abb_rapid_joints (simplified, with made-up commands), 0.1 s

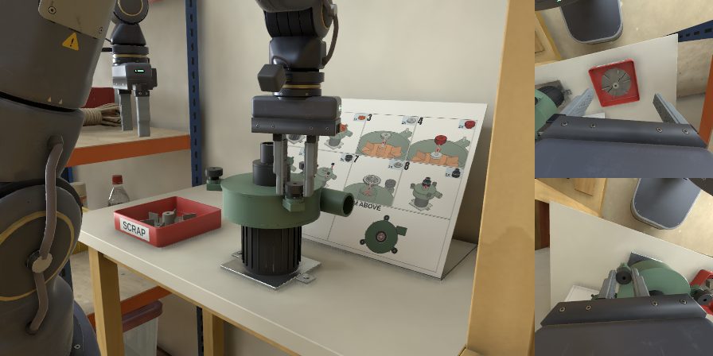R joints -17 17 -8 102 -19 65 -8, 429 -197 162, 0 0 -100, -44 90 0, 27. L joints -17 12 -6 99 -19 74 3, 417 205 211, 0 0 -100, 24 97 0, 110. Torso joints 452. Base. Camera -8 -564 304, 70 68 -23, 69 -72 0
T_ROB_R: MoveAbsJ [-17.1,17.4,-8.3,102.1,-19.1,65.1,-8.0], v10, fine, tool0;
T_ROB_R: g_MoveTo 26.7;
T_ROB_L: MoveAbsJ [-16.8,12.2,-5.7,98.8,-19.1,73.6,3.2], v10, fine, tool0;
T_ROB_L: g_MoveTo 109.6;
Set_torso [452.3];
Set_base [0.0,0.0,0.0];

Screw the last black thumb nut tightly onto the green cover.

T_ROB_R: MoveAbsJ [-20.5,17.6,-12.5,102.0,-17.8,64.8,18.2], v200, fine, tool0;
T_ROB_R: g_MoveTo 0.0;
